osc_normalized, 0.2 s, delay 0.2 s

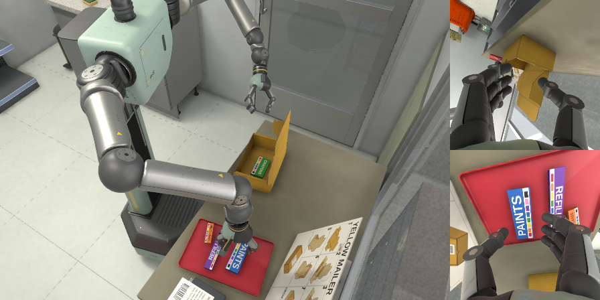R 534 -426 914, 0 1 -100, -98 19 0, 56, tips 0 -38 145, 23 36 147, 0 36 147, -23 36 147. L 478 153 970, 21 -83 -52, 92 34 -17, 45, tips 0 32 145, 23 -30 146, 0 -30 146, -23 -30 147. Base. Camera 645 -867 1934, -20 61 -77, 96 28 -3

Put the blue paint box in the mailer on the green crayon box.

[-0.001, 0.002, 0.002, 0.000, 0.000, 0.000, 0.10, 0.000, 0.000, 0.000, 0.000, 0.000, 0.000, 0.000, 0.000, 0.000, 0.000, 0.000, 0.000, -0.001, 0.002, 0.000, 0.000, 0.000, 0.000, 0.30, 0.000, 0.000, 0.000, 0.000, 0.000, 0.000, 0.000, 0.000, 0.000, 0.000, 0.000, 0.000, 0.000, 0.000, 0.000]
